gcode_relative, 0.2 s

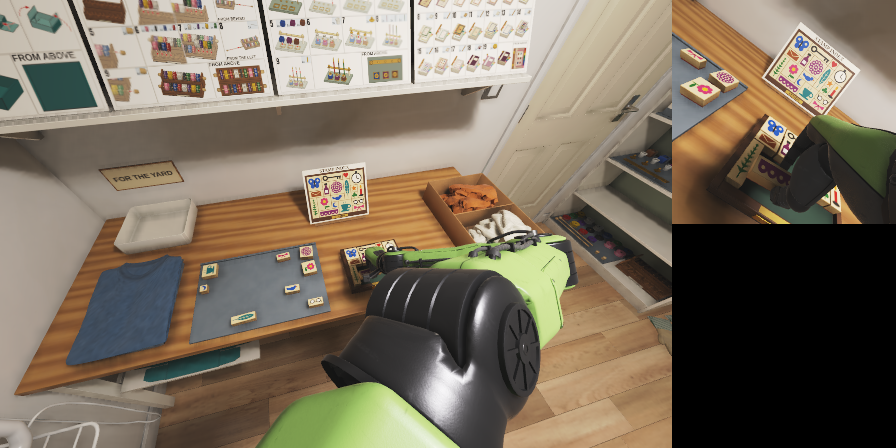R 271 -474 91, 0 0 -100, 79 -61 0, 11, tips 14 27 124, 15 64 126, 7 43 71, -10 40 63. Base. Head -52 49. Camera 98 -62 828, 41 -52 -75, -78 -62 0

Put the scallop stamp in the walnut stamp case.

G91 G1 X1.3 Y0.8 Z0.0 A0.0 B0.0 C0.0 S0.0
M100 (thumb) 0.9 -0.6 -0.2
M100 (base) 0.0 0.0 -0.9
